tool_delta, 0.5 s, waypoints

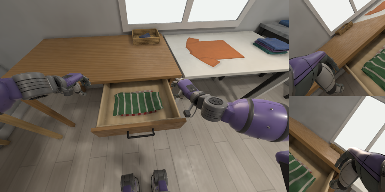R 171 414 342, -16 85 50, -26 -52 81, 40, tips 15 19 125, 21 74 126, 4 74 125, -13 75 121. L -308 389 330, 1 98 18, -7 18 -98, 40, tips 15 -19 124, 21 -74 126, 4 -75 125, -13 -75 121. Base. Head -6 54. Camera 1260, 0 81 59, 100 0 0

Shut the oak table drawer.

R498498498500500500501t500500500i500501500 L496501498499500500501t500500500i500501500m501500500r500501500 B501500500 E500500
